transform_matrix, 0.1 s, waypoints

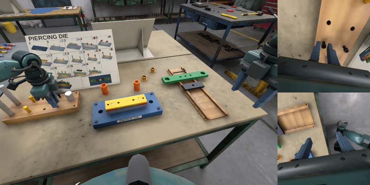R 388 -331 213, -1 -1 -100, -97 -26 1, 68. L 495 377 60, 0 0 -100, 97 25 0, 19. Base. Head 0 43. Camera 112 0 481, 73 0 -68, 0 -100 0
right matrix: 0.261 -0.965 -0.012 0.388 -0.965 -0.261 -0.009 -0.331 0.006 0.014 -1.000 0.213; gripper: 0.068
left matrix: -0.248 0.969 -0.004 0.495 0.969 0.248 -0.003 0.377 -0.002 -0.005 -1.000 0.060; gripper: 0.019
base: 0.000 0.000 0.000
head: -0.001 0.752

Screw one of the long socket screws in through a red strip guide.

right matrix: 0.252 -0.968 -0.010 0.388 -0.968 -0.252 0.000 -0.331 -0.002 0.009 -1.000 0.213
left matrix: -0.248 0.969 0.004 0.495 0.969 0.248 -0.003 0.378 -0.004 0.003 -1.000 0.061; gripper: 0.000
base: 0.000 0.000 0.001
head: 0.006 0.751
